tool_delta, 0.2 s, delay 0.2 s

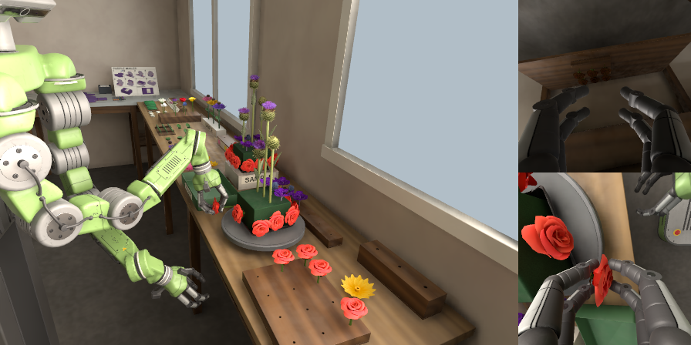R -127 586 1023, 26 96 5, -94 26 -20, 11, tips 19 -15 145, 18 12 145, -18 13 146, -18 -12 146. L -163 821 867, 62 70 36, -34 -18 92, 44, tips 19 30 146, 18 -30 147, -18 -30 147, -18 30 146. Base. Camera 1530, 2 40 92, 100 -4 0

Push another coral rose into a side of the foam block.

R500475507499499500489t500506498i500490496m500490496r500511496 L500500500500500500499t500501500i500500500r500501500 B500500500
